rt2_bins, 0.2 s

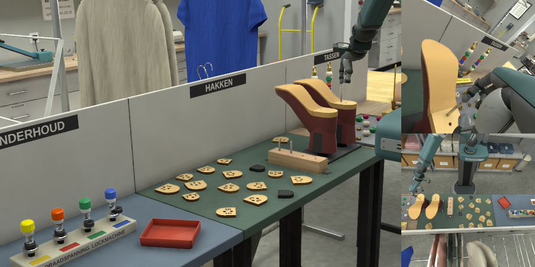R 549 -475 1053, 12 0 -99, 61 -79 8, 17, tips 17 26 106, 21 71 125, 6 43 74. Base. Camera -359 1305 1440, 64 -71 -28, -75 -66 -4

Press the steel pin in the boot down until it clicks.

0 128 128 128 128 128 128 197 128 128 128 127 131 126 128 128 128 128 128 128
